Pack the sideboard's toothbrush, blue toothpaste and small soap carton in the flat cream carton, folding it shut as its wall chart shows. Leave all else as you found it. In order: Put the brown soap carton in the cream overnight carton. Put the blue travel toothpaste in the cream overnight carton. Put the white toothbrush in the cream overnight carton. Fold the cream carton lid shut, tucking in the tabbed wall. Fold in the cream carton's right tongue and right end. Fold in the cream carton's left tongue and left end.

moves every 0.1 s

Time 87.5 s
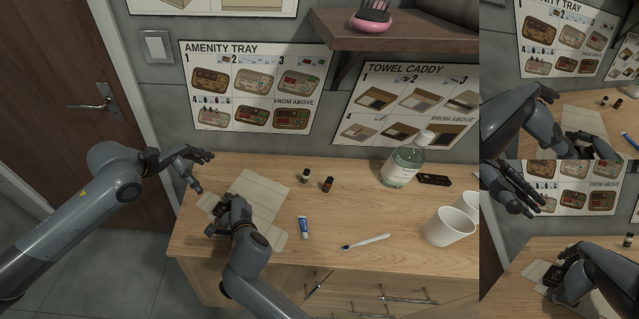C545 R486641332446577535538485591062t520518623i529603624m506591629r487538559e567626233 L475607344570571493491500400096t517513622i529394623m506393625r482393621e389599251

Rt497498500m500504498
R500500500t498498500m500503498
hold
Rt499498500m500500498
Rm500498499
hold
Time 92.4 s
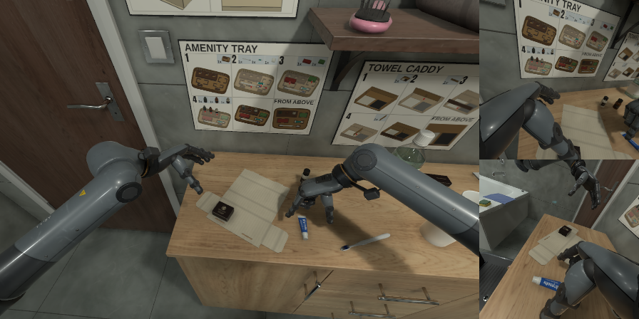C545 R548635326495595471404504529068t516488622i529601625m506545579r487539566e617583258 L475607344570571493491500400096t517513622i529394623m506393625r482393621e389599251

hold
hold
R499512494500501499500t500505502i500501500
R498523488t501513502i500496500
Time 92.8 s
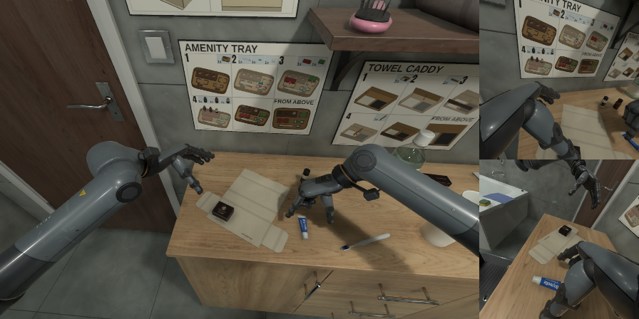C545 R548636325495595470405505530068t516488622i529601625m506544575r487540567e617583257 L475607344570571493491500400096t517513622i529394623m506393625r482393621e389599251

R499524488500501500500t500516500i499490500
R499519493t500511501i499489499
R500517497t500506500i499490494
R500515500i499489487
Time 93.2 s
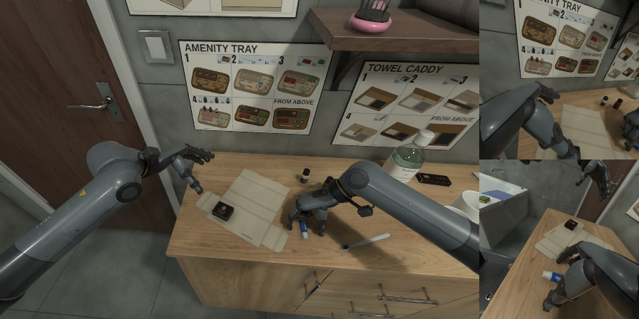C545 R547645322495595471405504531047t517503626i527588624m506544575r487540567e617586254 L475607344570571493491500400096t517513622i529394623m506393625r482393621e389599251

R501512500t500501496i500489485
Rt499507492i500497493
Rt499515485i500498496
Rt498516490i500499500
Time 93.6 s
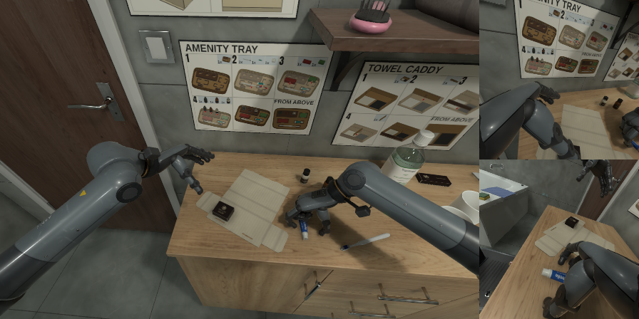C545 R548647322497595470405507531038t519507617i527579611m506544575r487540567e616587255 L475607344570571493491500400096t517513622i529394623m506393625r482393621e389600251

Rt498506502i500494497m500500498r500500498
Rt499504505i499492497m500499497r500500497
R500493499t499506503i499492497m500500497r500500497
R501485498500500501500t500506499m500500497r500500497
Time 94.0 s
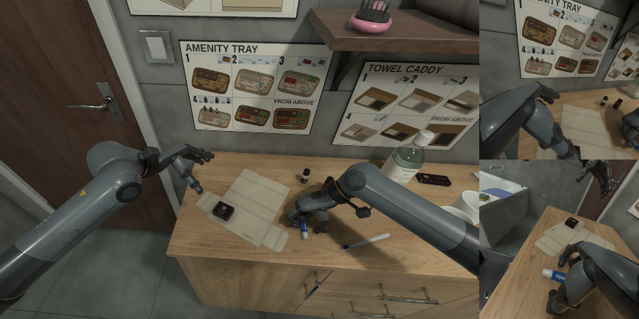C545 R547646322496595470405505531025t517516616i526571607m506544573r487540564e617587255 L476607344570571493491500400096t517513622i529394623m506393625r482393621e389600251

R503476502501501501500t500504497i500499500m500500497r500500497
R505473504t500497492i501508502m500500503r500500503e506486501
R507476505500501500500
R510481507r500500504
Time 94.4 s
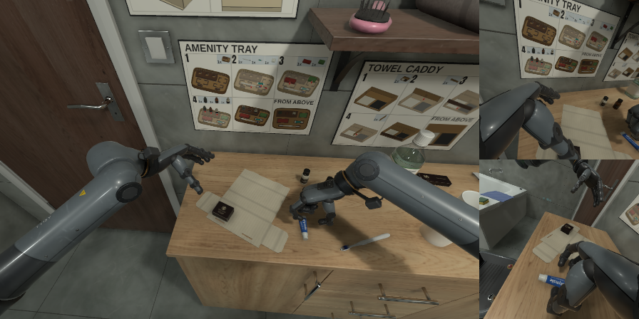C545 R549636323495596472405504532026t518517609i527575609m506544574r487540565e619582254 L476607344570571493491500400096t517513622i529394623m506393625r482393621e389600251

R508489506499501500500
hold
hold
R500500500
hold
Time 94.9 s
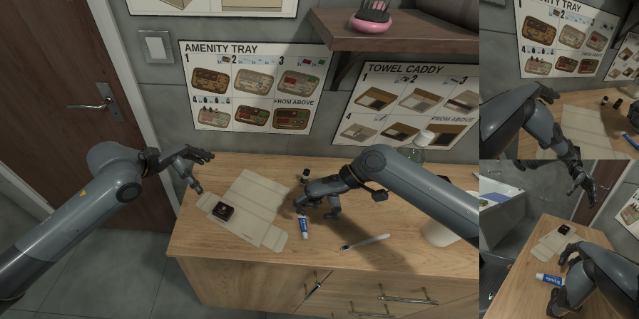C545 R551633324495595471406505533028t517516608i527577609m506544575r487540567e619581255 L475607344570571493491500400096t517513622i529394623m506393625r482393621e389600251

R496508495
R491519489500501500500
R491524488500502500500
R494521492
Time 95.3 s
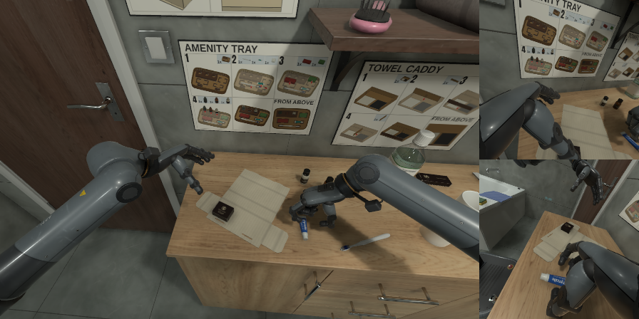C545 R549640321494595471406505534028t517516608i527577609m506544575r487540567e619583253 L475607344570571493491500400096t517513622i529394623m506393625r482393621e389600251

R497518496
R499517498
R500511500
R500504500
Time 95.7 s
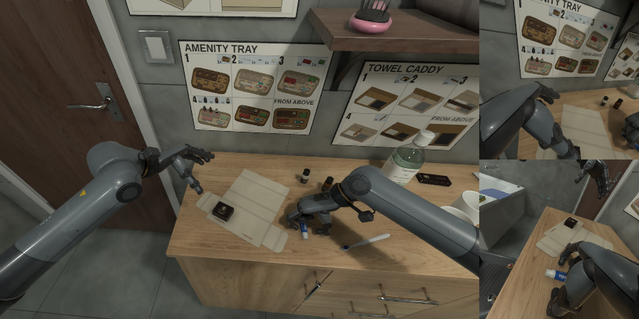C545 R548646320494595471406505534028t517516608i527577609m506544575r487540567e618586252 L475607344570571493491500400096t517513622i529394623m506393625r482393621e389600251

R500501500
hold
hold
R500501500
R500503500
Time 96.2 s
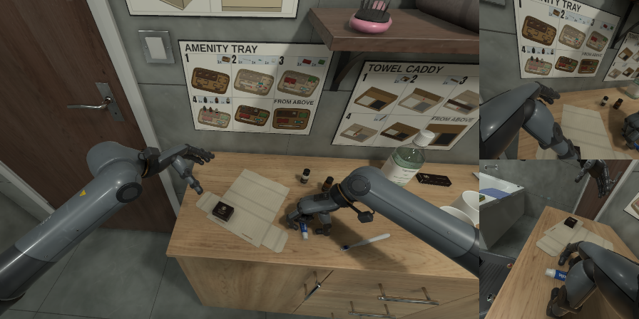C545 R548647320494595471406505534028t517516608i527577609m506544575r487540567e618586252 L475607344570571493491500400096t517513622i529394623m506393625r482393621e389600251

hold
hold
hold
R500502500
